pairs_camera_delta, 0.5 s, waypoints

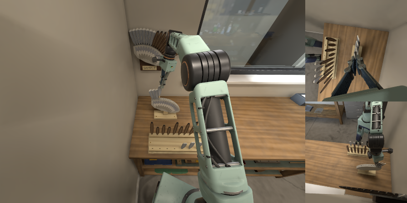R 63 -110 694, -16 74 65, -39 -65 65, 2. Base. Head 24 45. Camera 737, 0 -71 -71

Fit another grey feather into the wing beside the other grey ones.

position x=+1 y=+4 z=+3 rotation rx=-0.2 ry=+0.2 rz=+0.4 grip=-2 | base forward=+0 left=+0 turn_left=+0.0
